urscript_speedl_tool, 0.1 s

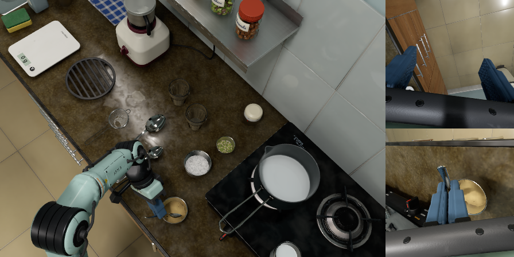R -40 1145 271, 35 80 -49, -63 59 50, 6. L -547 891 330, 0 100 0, -95 0 -30, 94. Camera 1250, 5 90 43, 100 -5 0

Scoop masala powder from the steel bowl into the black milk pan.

speedl(in_tool([-0.010, 0.025, 0.036, 0.00, 0.00, 0.00]), a=5) # right
rq_move(255) # right
speedl(in_tool([0.000, 0.000, 0.000, 0.00, 0.00, 0.00]), a=5) # left
rq_move(0) # left
